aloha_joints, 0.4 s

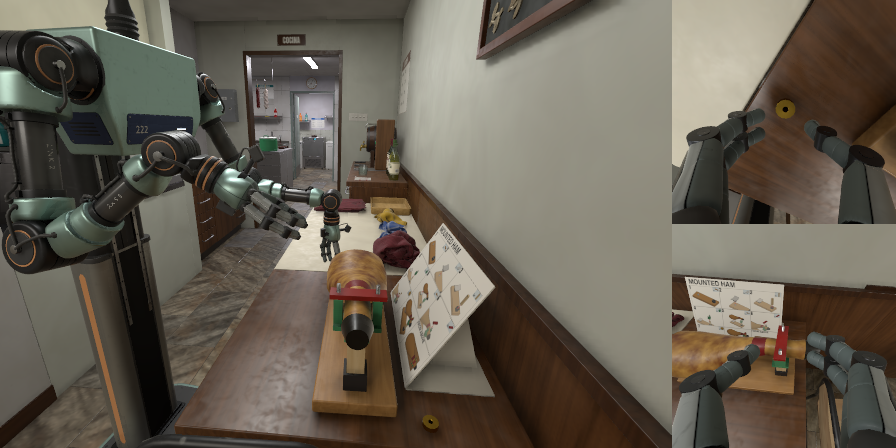R joints -3 11 132 17 -69 83, 548 -218 391, 84 18 -51, 25 -97 7, 52, tips 0 -36 145, 12 34 147, -12 34 147. L joints 15 13 70 12 -86 125, 491 337 71, 0 0 -100, 63 -78 0, 43, tips 0 31 145, 12 -29 146, -12 -29 146. Torso joints 865. Base. Camera 722 -727 556, -19 94 -30, 98 20 1
[0.257, 0.219, 1.230, 0.213, -1.496, 2.180, 0.34, 0.000, 0.031, 0.145, 0.012, -0.029, 0.146, -0.012, -0.029, 0.146, -0.047, 0.188, 2.301, 0.292, -1.202, 1.448, 0.42, 0.000, -0.036, 0.145, 0.012, 0.034, 0.147, -0.012, 0.034, 0.147, 0.865, 0.000, 0.000, 0.000]

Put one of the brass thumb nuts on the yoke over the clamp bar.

[0.263, 0.214, 1.202, 0.207, -1.472, 2.175, 0.39, 0.000, 0.034, 0.146, 0.012, -0.033, 0.147, -0.012, -0.032, 0.147, -0.046, 0.191, 2.300, 0.295, -1.202, 1.445, 0.42, 0.000, -0.036, 0.145, 0.012, 0.034, 0.147, -0.012, 0.034, 0.147, 0.865, 0.000, 0.000, 0.000]
